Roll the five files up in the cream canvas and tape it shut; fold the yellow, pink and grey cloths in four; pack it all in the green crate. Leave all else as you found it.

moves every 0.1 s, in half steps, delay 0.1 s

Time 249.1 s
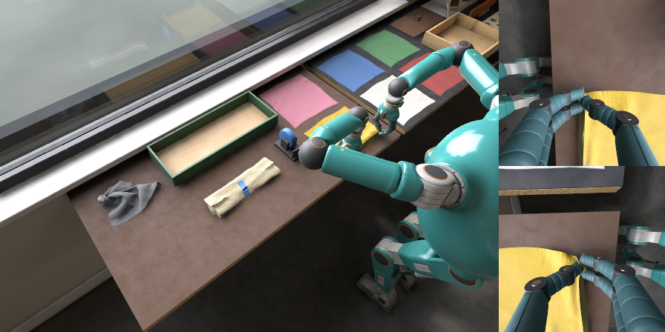C553 R638772501501600499563499423000t500494642i512505644m488506644e702703536 L593772464501600499437501577000t500506642i512495644m488495645e545697408

R494472506 L494472508
R491470511 L491470511
R490466514 L490466514
R488462514 L488464514
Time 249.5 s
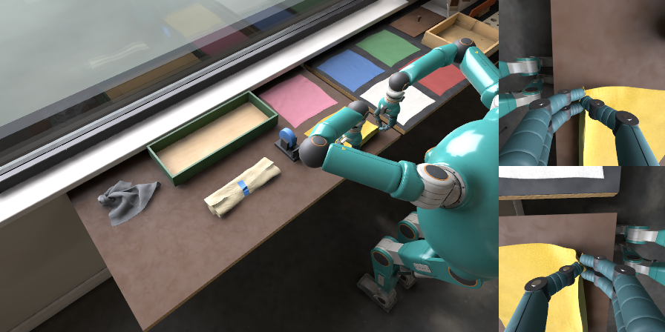C553 R637766502501600499563499423000t500494642i512505644m488506644e702699536 L592766465501600499437501577000t500506642i512495644m488495645e545694407

R485460518 L485460518
R485462518 L485460518
R491476511 L489476512
R497492503
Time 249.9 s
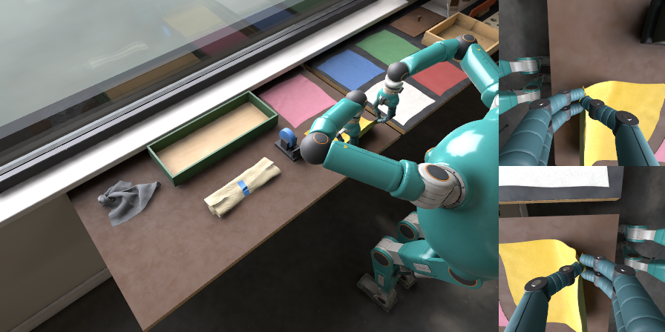C553 R634757506501600499563499423000t500494642i512505644m488506644e702695535 L589757469501600499437502577000t500506642i512495644m488495645e546690408

L500500500
hold
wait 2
R496498508 L496498508
R490496516498500501500 L490496516
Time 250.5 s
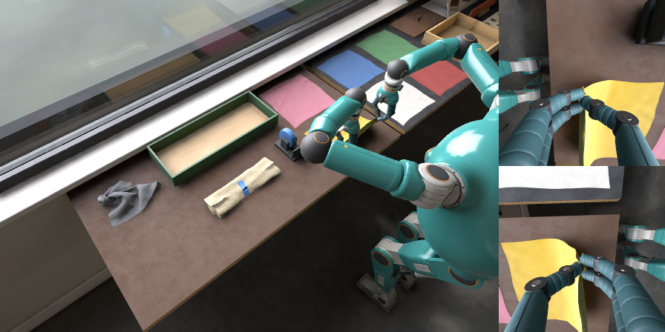C553 R633756506501600499563499423000t500494642i512505644m488506644e701695535 L588756469501600499437502577000t500506642i512495644m488495645e546690408

R486496521 L485496526
R481498527497500499500 L481498531
R478498530 L477498535497500499500
R476500531499500498500 L476500535e509498522
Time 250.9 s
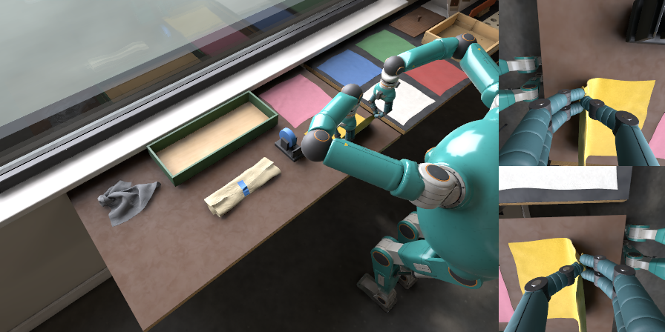C553 R630756511501600498563498423000t500494642i512505644m488506644e701695535 L585756474501600498437502577000t500506642i512495644m488495645e547690410

R475504533499500496500 L473504534497500499500
R473508534497500497500 L472510532497500497500
R472514532495500497500 L472516532496500495500
R474520531495500497500 L472520532497500497500
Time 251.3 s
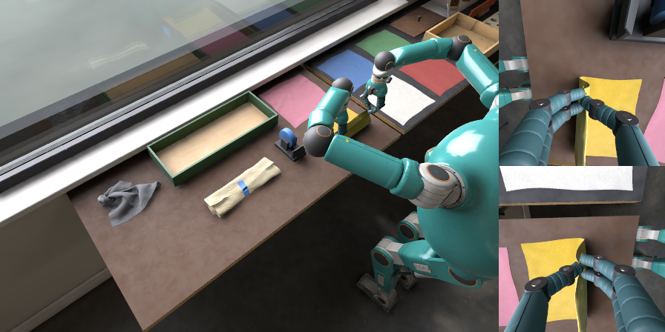C553 R625756518504600496563495423000t500494642i512505644m488506644e696696534 L580756482503600496437506577000t500506642i512495644m488495645e549691415

R474522531497500497500 L474522531497500497500
R476522529497500497500 L476522531497500497500
R476524529497500497500 L476524529495500497500
R477526526497500497500 L477526526495500497500
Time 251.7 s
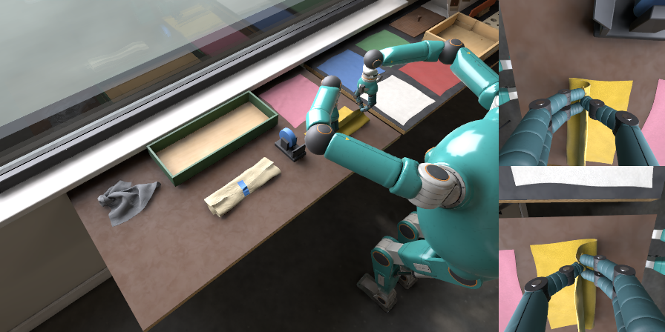C553 R619761525506599492563490423000t500494642i512505644m488506644e690700533 L574761489506599492437510577000t500506642i512495644m488495645e551695421

R478526524497500497500 L479526526497500497500
R482526523497500497500 L482524523497500497500
R487522517 L487522517
R491516511497500499500 L489518512
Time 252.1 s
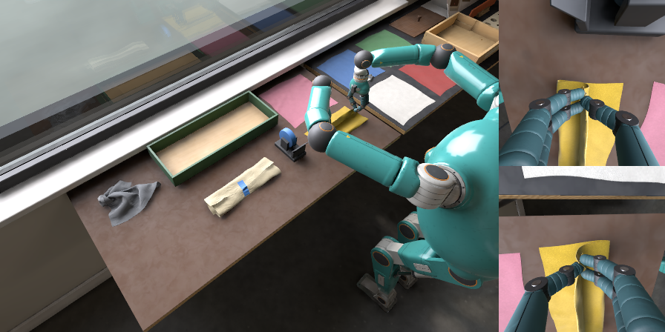C553 R615766530509599489563486424000t500494642i512505644m488506644e684703531 L570766494509599489437515577000t500506642i512495644m488495645e555699427

R494508506 L494508506500500500500
hold
hold
L500500500
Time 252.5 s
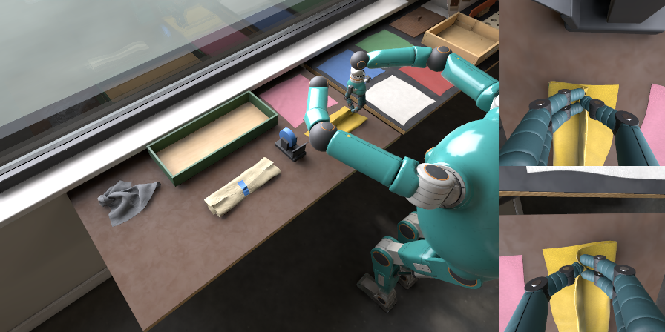C553 R614769532510599488563484424000t500494642i512505644m488506644e682705530 L568769496510599488438516577000t500506642i512496644m488495645e556701428

hold
R499502503 L498502501
R497504505 L499504503
R494508506 L499508503
R492510509499500498500 L497510503497500499500
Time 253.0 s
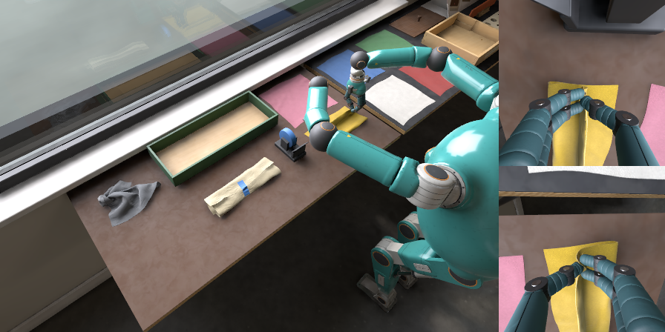C553 R613769532510599488563484424000t500494642i512505644m488506644e681705530 L568769496510599488437515577000t500506642i512496644m488495645e556701429

R492510509 L495510504
R493510511 L495510504
R493510511 L497510503
R492510509 L497510503
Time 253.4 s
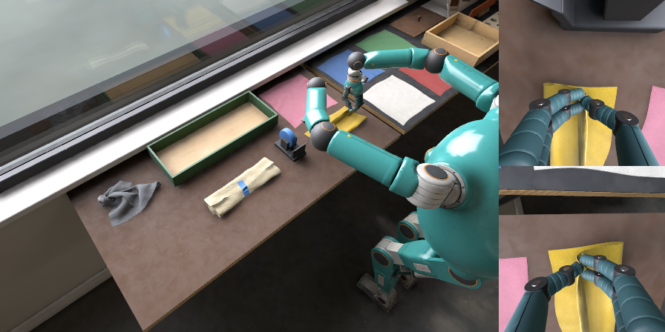C553 R612771534511599487563483424000t500494642i512505644m488506644e679706529 L567771497510599487438517576000t500506642i512495644m488495645e557703430

R494508506498500501500 L497510503499500498500
R496506506
L499504503
hold
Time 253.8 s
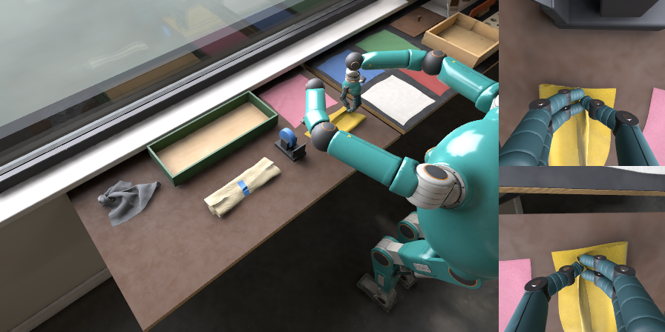C553 R610773536510599486563483424000t500494642i512505644m488506644e677707528 L567773497511598487438517576000t500506642i512495644m488495645e558704431

hold
L499500498
hold
L500500500
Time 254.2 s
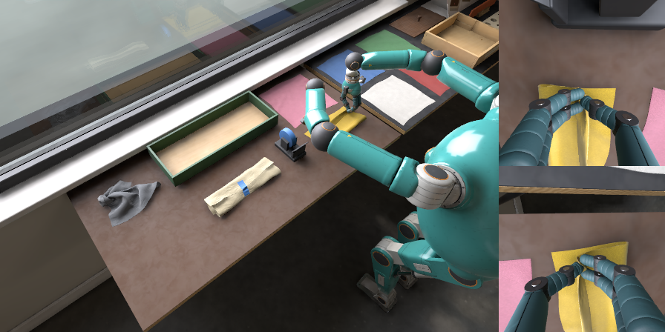C553 R610773536510599486563483424000t500494642i512505644m488506644e677708528 L567773497511598487438517576000t500506642i512495644m488495645e558704431

hold
R499500503t500514493i500489495m500488495 Lt500486493i500511495
Rt500507497i500495498m500494498 L499500503t500493497i500505498m500506498
R497500503t500496502i500505501m500504501 L497500503t500504501i500495501m500495501
R497498503t500491503i500508502m500508502 L497500503t500509503i500491502m500491502
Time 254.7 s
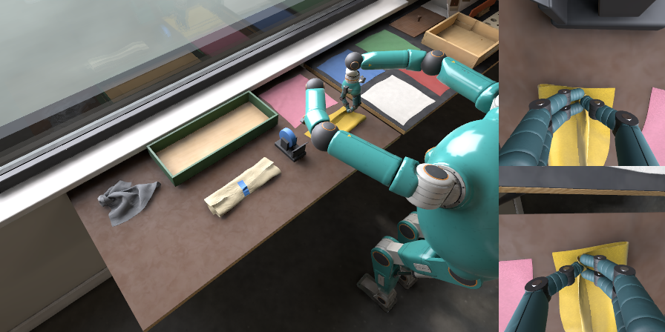C553 R610773536510599486563483424000t500494643i512506645m488506645e676708527 L567773498511598487438517576000t500506643i512495645m488495645e558704431

R497498503t500487503i500512502m500512502 L497498503t500513503i500487502m500487502
R496498506m500509501 L497498505i500491501m500488501
R496498506t500493500i500507500m500507500 L496498506t500507500i500493500m500490500
R496496506i500504500m500504500 L496496506t500504500i500496500m500496500
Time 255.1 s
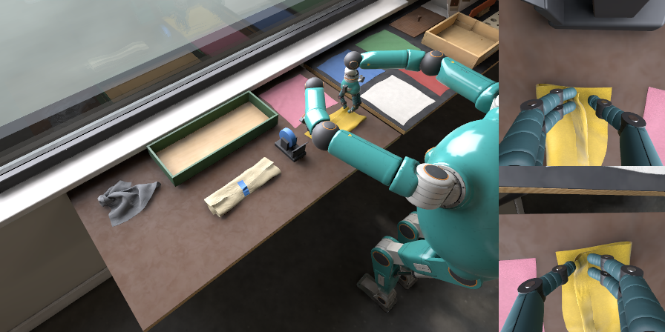C553 R609773537510599486563483424018t500482646i512517647m488517647e675707527 L566773499511598487438517576018t500518646i512483646m488482647e559704432

R496494506t500496500i500504500m500505500 L496494506t500504500i500495500m500497500
R496490506m500503500 L494490506
R496486506t500496500i500504500m500504500 L494486506t500504500i500496500m500497500
R494482506 L494482508
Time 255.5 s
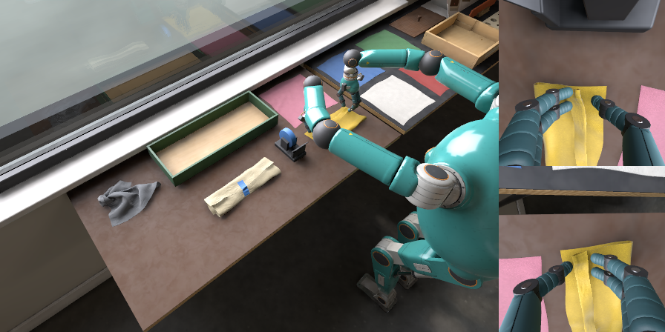C553 R608771539510599486563483424027t500477645i512521647m488521646e674707526 L565771500511598487438517576027t500523646i512478646m488478647e559704433

R494476506502500499500t500497500i500503500m500503500 L494476508501500502500t500503500i500497500m500497500
R494470506505500503500 L496470506506500504500
R496466506508500506500t500498500i500502500m500502500 L496464506509500508500t500502500i500498500m500498500
R497460505509500508500i500502500 L496458506509500508500
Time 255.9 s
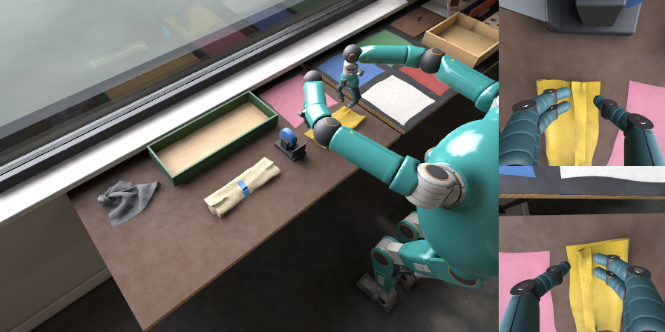C553 R607765540509599489563486423033t500474645i512524647m488525647e673704526 L563765501509599489437514577034t500526646i512475646m488475647e560701433

R497464505506500506500 L497464505506500506500m500499500
R499480503503500503500 L498482501
L500496500
hold
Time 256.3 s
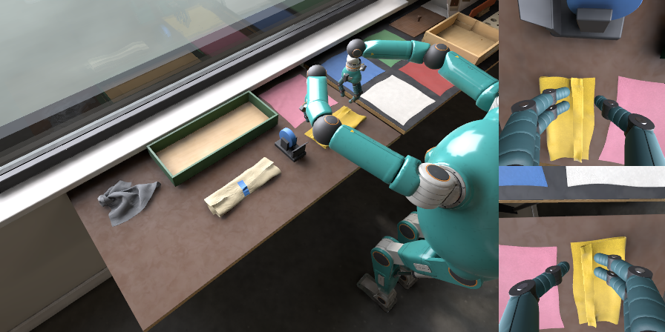C553 R607759541506600493563491423035t500473645i512526647m488526647e676700527 L563759502505600493437509577036t500527646i512474647m488474647e558697431

hold
R501506497503500501500t500499500i500501500m500501500 L501506497503500501500t500501500i500499500m500499500
R502512493503500503500t500497500i500503500m500503500 L504512494505500503500t500503500i500497500m500497500
R503518491506500504500m500503500 L506516492506500504500i500497500m500497500
R503520489508500506500t500496500i500504500m500504500 L506518492506500506500t500503500i500496500m500496500
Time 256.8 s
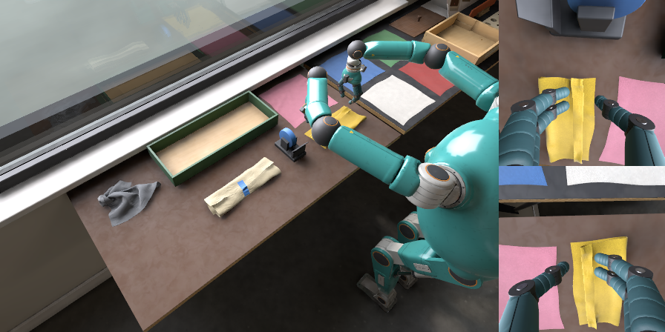C553 R607760540504600494563493423037t500472645i512527647m488527647e677700528 L563761502504600495437507577038t500528646i512473647m488473647e557697430

R505522488509500508500t500497500m500503500e525500511 L507522489508500506500t500503500i500497500m500497500
R503522491509500508500t500496500i500504500m500504500 L507524489508500506500t500504500i500496500m500496500
R502522493506500506500 L504524492508500506500
R503522495506500506500 L503522497506500506500
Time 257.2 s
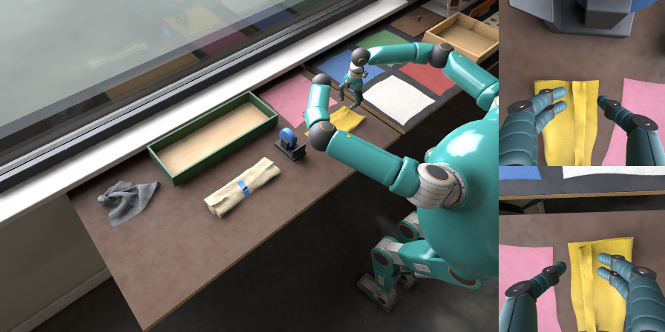C553 R607765538499600501563501423046t500468645i512531647m488531647e682701530 L565765500499600501437499577045t500532646i512469647m488469647e554698425

R501520497 L502520499
R500518500m500501500 L500518500i500499500
R499518503 L498518501e501504502
R498516501 L498516501502500499500e501500502
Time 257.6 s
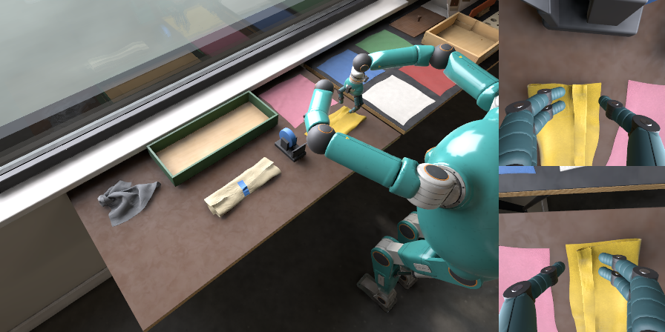C553 R607770538497600504563505423049t500466645i512533647m488532647e683703531 L565770500496600503437495577049t500534646i512468647m488468647e553700424

R498512501 L499512503
R498508501 L499508503
R500508500
hold
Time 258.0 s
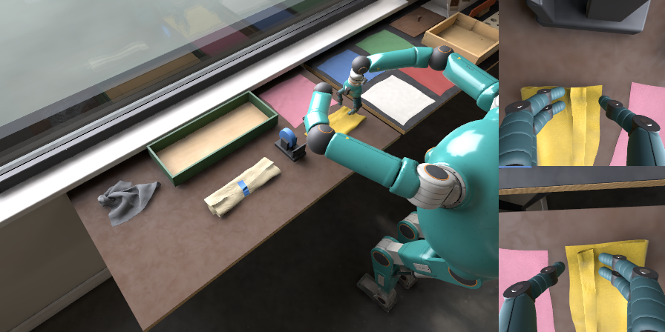C553 R607773538497600504563505423049t500466645i512533647m488533647e683705530 L565773500497600504437495577049t500534646i512467647m488468647e553700425

hold
hold
R499502503 L498502501
R497506505 L494504502
R496506506 L493504504
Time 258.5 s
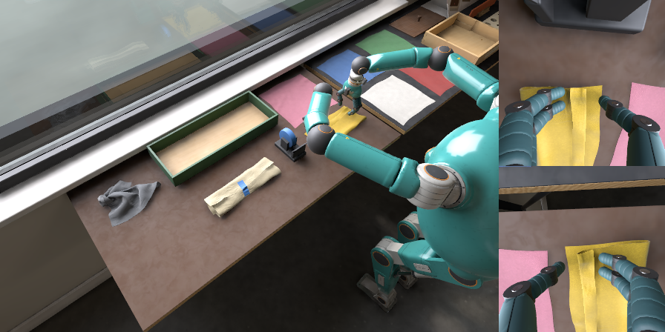C553 R607773538497600504563505423049t500466645i512533647m488533647e683705530 L564773500497600504437494577049t500534646i512467647m488468647e553700425

R494502508 L494502506
R494498506 L496500506
R496496506 L496498506
R496494506 L496494506
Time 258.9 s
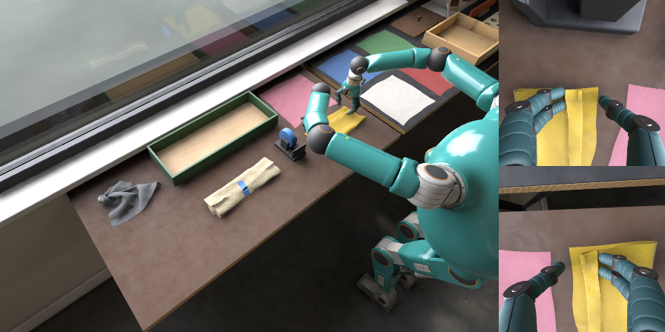C553 R606773540497600504563505423049t500466645i512533647m488533647e681705530 L563773501497600504437495577049t500534646i512467647m488468647e554701425

R495494504 L496492506
R495492504 L496492506
R496492506 L496492506
R497492505 L495492504
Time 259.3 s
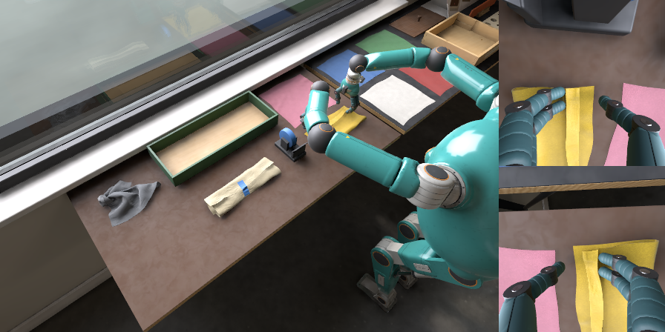C553 R605772541497600504563505423049t500466645i512533647m488533647e680705529 L562772502497600504437495577049t500534646i512467647m488468647e554701426

R497494503 L497492503
hold
R500498500
hold
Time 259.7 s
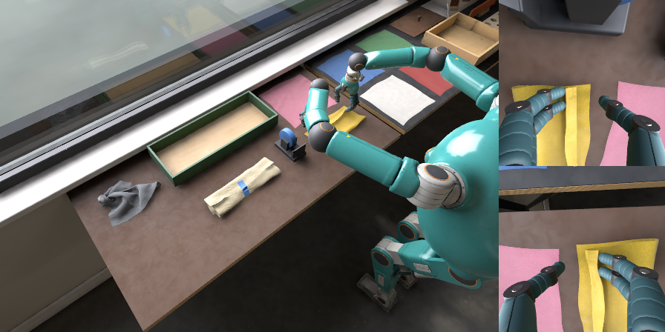C553 R604771541497600504563505423049t500466645i512533647m488533647e680704529 L561770503497600504437495577049t500534646i512467647m488468647e555700427

hold
R497498503 L497498503
R494494508 L494496508
R493494511 L493494511
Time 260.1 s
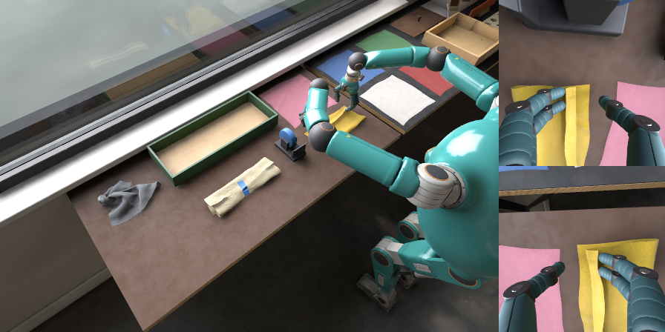C553 R604770542497600504563505423049t500466645i512533647m488533647e679704529 L561770504497600504437495577049t500534646i512467647m488468647e555700427

R493496511 L493496511
R491498511 L493496511
R488498510 L491498511
R489498512 L488498514
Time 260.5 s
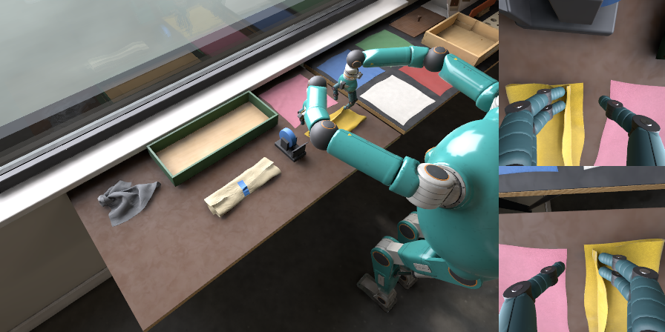C553 R602769544497600504563505423049t500466645i512533647m488533647e677704528 L559769506497600504437495577049t500534646i512467647m488468647e556700429

R488496514 L486498515
R490494514 L490494514
R492490509 L492488509
R496478506 L496478506
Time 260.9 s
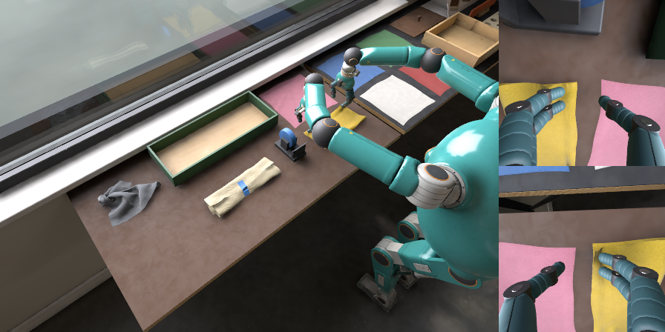C553 R600768547497600504563505423049t500466645i512533647m488533647e674704526 L557768509497600504437495577049t500534646i512467647m488468647e558700432

R497470503 L497472503
R499480503 L499480503
hold
hold
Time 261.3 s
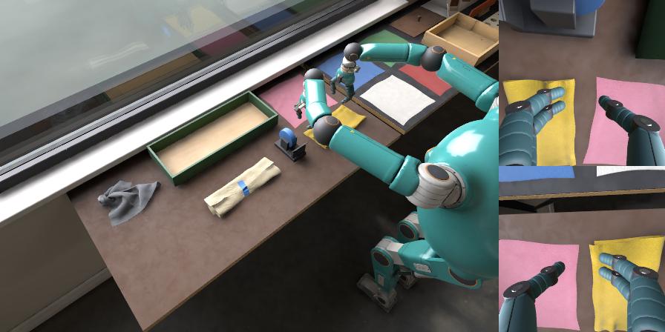C553 R599764548497600504563505423049t500466645i512533647m488533647e673702526 L556764510497600504437495577049t500534646i512467647m488468647e559698432

hold
R503500497500494500500 L506496494
R504498494500486500500 L511490488t500499500i500501500m500501500
R506498494500480500500 L513486483498500501500
R508498493500474500500t500501500i500499500m500499500 L517484480497500499500
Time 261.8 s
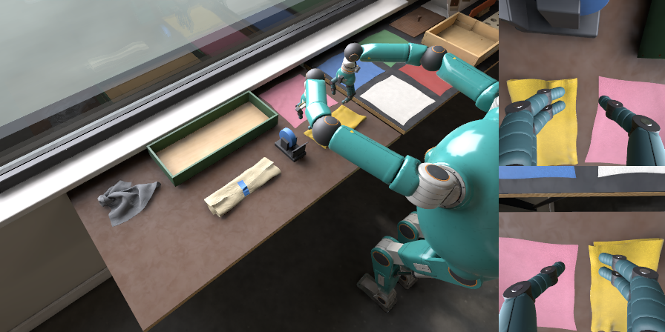C553 R600764547496600504567505426049t500466645i512533647m488533647e674701526 L557763508497600504437495577049t500534646i512467647m488468647e558697431

R510498493500470500500 L520482477t500496499i500503499m500503499
R510498491499466498500 L519482473499500498500t500498500i500503500m500502500
R510498491499466498500m500499500 L518482471497500499500t500497500m500503500
R510498491500466500500i500499500 L516482472497500497500i500502500
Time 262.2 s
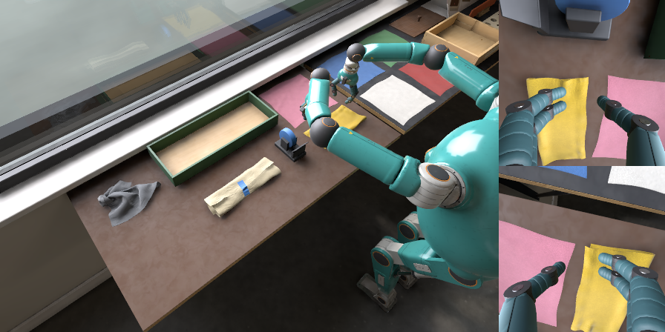C553 R602763546496600503582505443048t500467645i512532647m488532647e677701528 L561759503497600503437496577044t500531645i512470646m488470646e555695426

R512500490500466500500t500501500m500499500 L515484474t500497500i500502500m500502500
R512500490500466500500 L515484474497500499500t500499500i500502500
R512500490499468498500t500504499i500497499m500497499 L512484473497500499500t500497500i500502500m500502500
R509500489499468498500t500501500i500499500m500499500 L510484474t500499500i500502500
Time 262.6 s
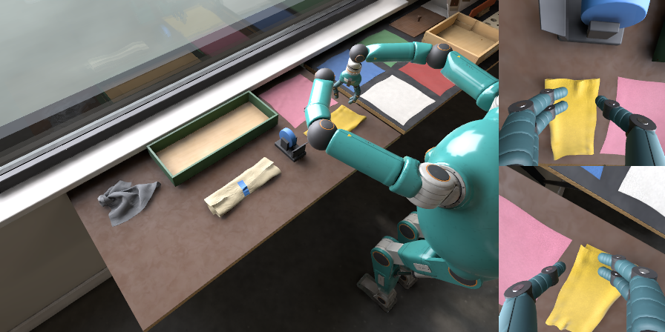C553 R604763543496600502594505466047t500468645i512532647m488532647e680701529 L565755497498600502437498577040t500528645i512472646m488472646e552692422

R509500489500466500500t500503500i500497500m500497500 L509484474497500499500t500497500m500502500
R512500490498466501500t500500501i500500501m500500501 L509484474497500497500t500501500m500501500
R513500489499466498500 L508486472t500501500
R513502488499466498500i500499500m500499500 L505488471t500501500
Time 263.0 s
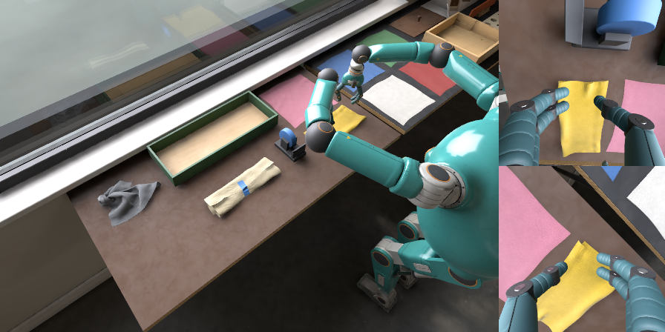C553 R606763541496600501600504491042t500470645i512529647m488529647e682701530 L567752491500600500437500577036t500526645i512473646m488474646e550690418

R513502488500466500500i500499500m500499500 L500486466
R515502487500468500500t500501500 L494486462
R516504484500468500500 L491486459
R516506484500466500500i500499500m500499500 L486488456
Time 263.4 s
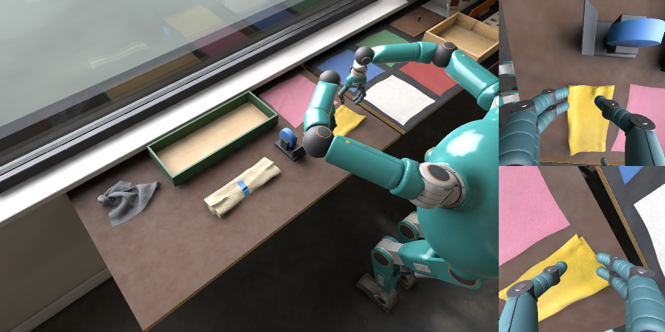C553 R609764538497600500599503517042t500470646i512529647m488529647e685701532 L567749484500600500437500577037t500527645i512474646m488474646e547688411

R514506485500466500500 L483488455
R514508485499466498500t500501500m500499500 L484488457
R513510488499466498500 L483488459
R512510490500466500500t500502499i500498499m500499499 L483490461
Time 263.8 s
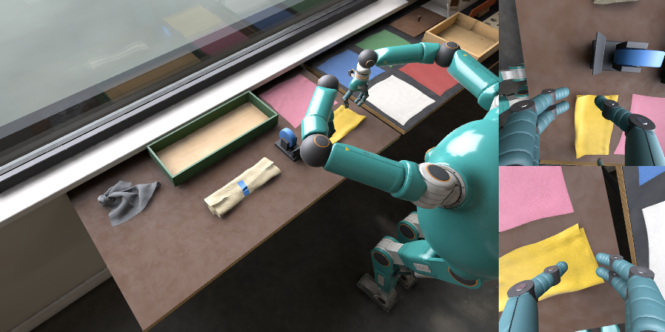C553 R612765535497600499591503542041t500470646i512528647m488528647e689702533 L563746474500600500437500577037t500527645i512474646m488474646e544686401

R508510493500468500500t500501500i500499500m500499500 L485494465e496486461
R505510496500470500500i500499500 L486496471e497492472
R503514497500478500500 L488498476e498494473
R502518499500490500500e500502500 L489500480e498498480
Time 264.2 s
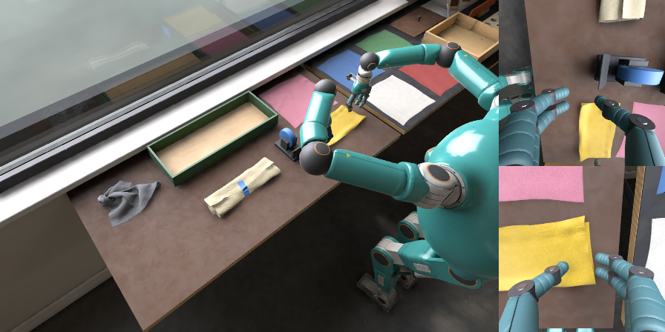C553 R614767533498600498578503563038t500472646i512527647m488527647e690703533 L560744467500600500437500577037t500527645i512474646m488474646e543684393

R500522500 L493498485
R498522501 L494500487
R500522500 L495502491
R500516500500500500500 L496500495
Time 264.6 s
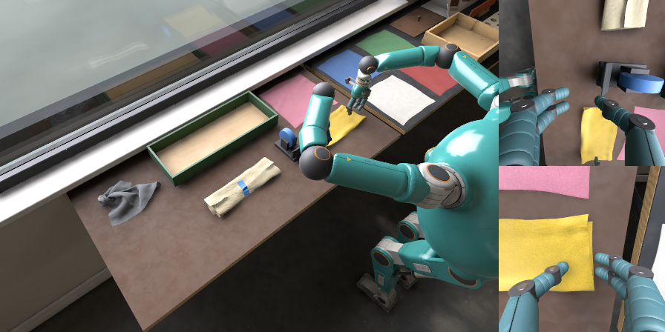C553 R615772533498600498575503566038t500472646i512527647m488527647e690704533 L558744463500600500437500577037t500527645i512474646m488474646e543684389

hold
hold
hold
R500502500
R500504500
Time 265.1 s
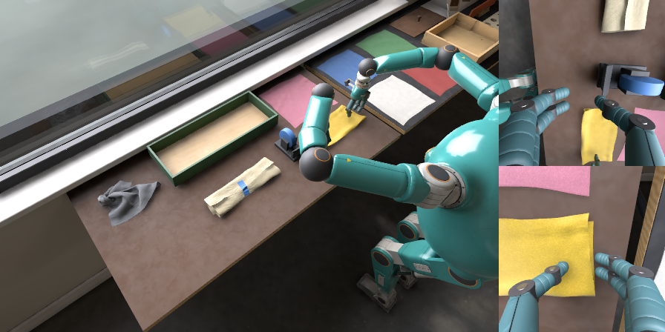C553 R615774533498600498575503567038t500472646i512527647m488527647e690706533 L557744462500600500437500577037t500527645i512474646m488474646e543684388

R500506500
R500506500
R500506500
R500506500
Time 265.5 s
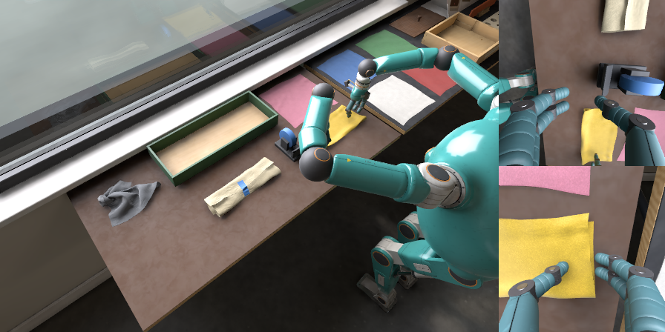C553 R615775533498600498575503567038t500472646i512527647m488527647e690706533 L557744462500600500437500577037t500527645i512474646m488474646e543684388

R500508500
hold
Rt500503499i500498500m500498500
R497508499t500507498i500496499m500496499
R497506497t500510497i500493498m500493498
R496506495t500512497i500490498m500490498
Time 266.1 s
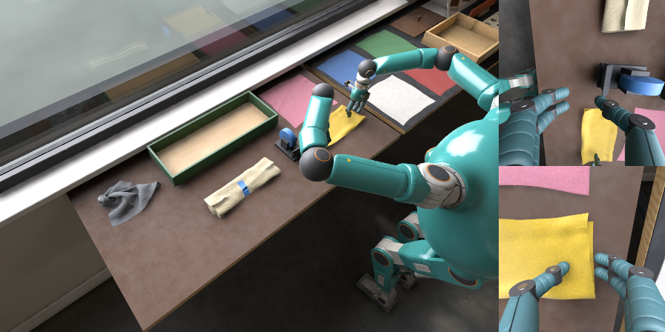C553 R615775533498600499575502566034t500475645i512526646m488526646e689706533 L557744462500600500437500577037t500527645i512474646m488474646e543684388

R496504495t500510497i500491498m500490498
R497504497t500508498i500492499m500492499
R497504497t500506499i500494499m500494499
R497504497t500502500i500496500m500497500
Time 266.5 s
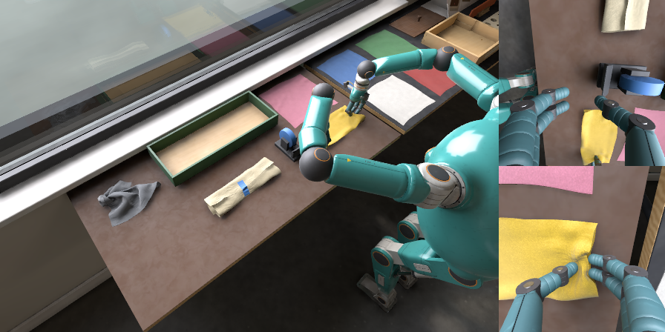C553 R614776532498600498575502566012t500487642i512516644m488516644e689707532 L557744462500600500437500577037t500527645i512474646m488474646e543684388

R497504497t500501501m500498501
R497506497t500499501i500500501m500500501
R497506497i500500501m500499501
R497506497t500499501
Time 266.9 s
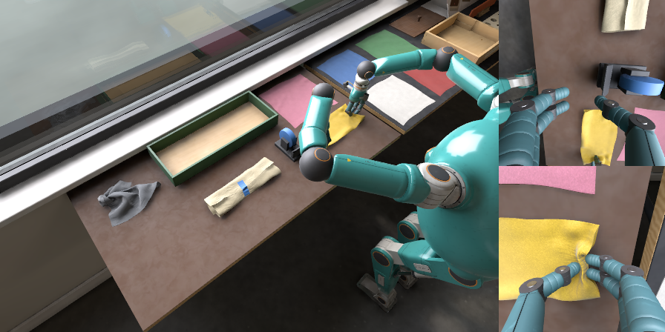C553 R613776532498600498575502566007t500489642i512513644m488514644e688707532 L557744462500600500437500577037t500527645i512474646m488474646e543684388

R497506497t500502500i500497500m500497500
R496506495t500503500m500496500
Ri500497500
hold
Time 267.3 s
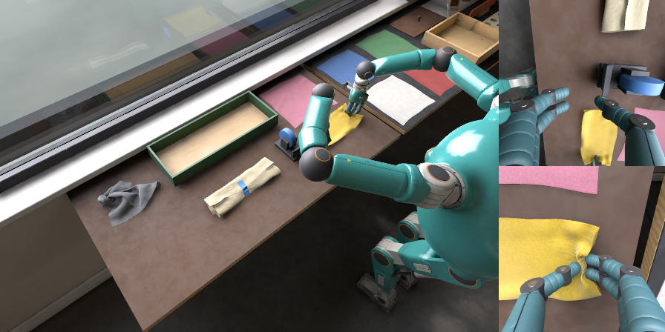C553 R613776531498600499575502566004t500491642i512512644m488512644e688707532 L557744462500600500437500577037t500527645i512474646m488474646e543684388

Rt500499501m500499500
Rt500498502i500500501m500500501
Rt500497502i500501501m500501501
Rt500496502m500502501
Ri500501501
hold
Ri500501501
R500508500t500496502i500502501m500502501
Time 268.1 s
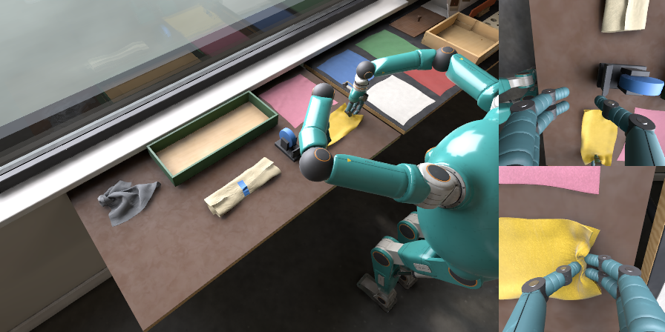C553 R612776531498600498575503566005t500490643i512512645m488512645e687707532 L557744462500600500437500577037t500527645i512474646m488474646e543684388

hold
hold
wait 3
R500506500t500500501i500499500m500499500
Rt500504499i500496499m500496499
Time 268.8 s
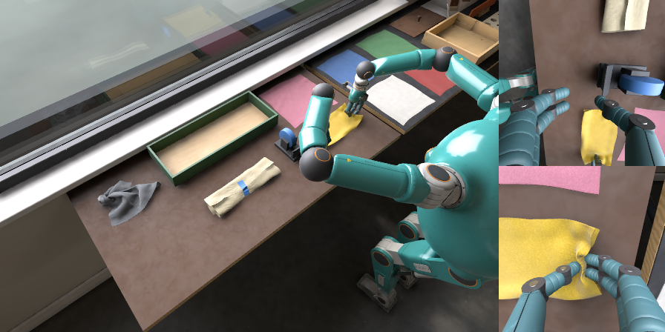C553 R612776531498600498575503566005t500489644i512512645m488512645e687707532 L557744462500600500437500577037t500527645i512474646m488474646e543684388

R499504498t500511495i500490497m500490497
R499504498t500517491i500485494m500485494
Rt500516492i500486494m500485494
Ri500486494
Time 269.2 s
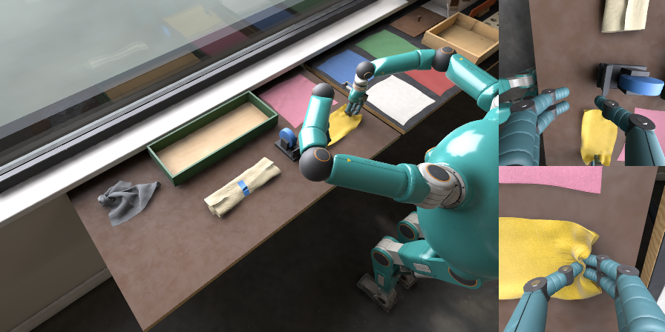C553 R612776530498600498575503566000t500493643i512509645m488509645e687707532 L557744462500600500437500577037t500527645i512474646m488474646e543684388

hold
Rt500516491
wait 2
R500494500
R497488499
R497480499i500486494
R497478497
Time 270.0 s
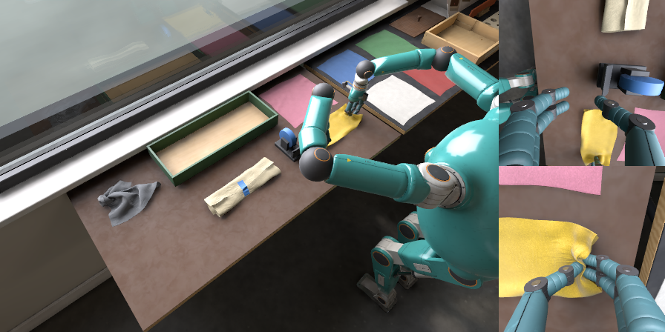C553 R612774530498600498575503566000t500493643i512509645m488509645e687706532 L557744462500600500437500577037t500527645i512474646m488474646e543684388

R494474496
R492474494t500517491
R491472490
R488468487
